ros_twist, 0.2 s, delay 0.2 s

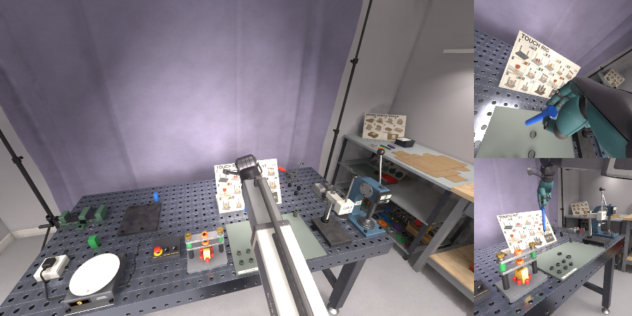R 758 28 1165, 0 0 -100, 94 -35 0, 18, tips 15 29 122, 24 63 123, 6 62 123, -8 28 64, -17 31 57. Base. Camera 45 160 1720, 88 -11 -47, -12 -99 0

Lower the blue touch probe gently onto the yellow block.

twist: {linear: {x: -0.089, y: 0.220, z: 0.015}, angular: {x: -0.02, y: -0.03, z: 0.11}}
gripper: {position: 0.003}
thumb: {thumb_x: 0.000, thumb_y: 0.000, thumb_z: 0.000}
index: {index_x: 0.000, index_y: 0.000, index_z: 0.000}
middle: {middle_x: 0.000, middle_y: 0.000, middle_z: 0.000}
ring: {ring_x: 0.000, ring_y: 0.000, ring_z: 0.000}
little: {little_x: 0.000, little_y: 0.000, little_z: 0.000}
cmd_vel: {linear: {x: 0.000, y: 0.000}, angular: {z: 0.00}}
